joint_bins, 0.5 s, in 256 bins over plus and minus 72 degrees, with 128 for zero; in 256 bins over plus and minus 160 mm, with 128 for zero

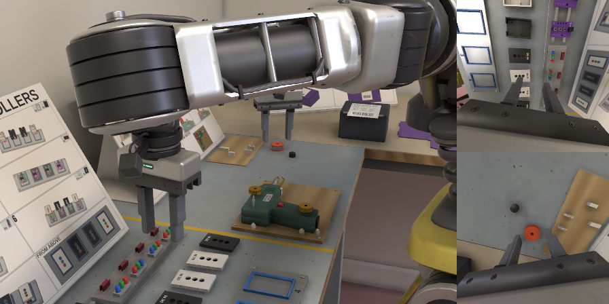R joints 62 50 -75 80 -106 80 73, 491 -315 36, 0 0 -100, 69 73 0, 48. L joints 93 73 -112 127 79 -74 150, 329 287 101, 0 0 -100, 100 10 0, 41. Torso joints 418. Base. Camera -163 810 495, 54 -76 -36, -82 -58 -1

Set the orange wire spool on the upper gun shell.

125 127 128 125 127 124 126 110 128 128 128 128 128 128 128 95 128 128 128 128
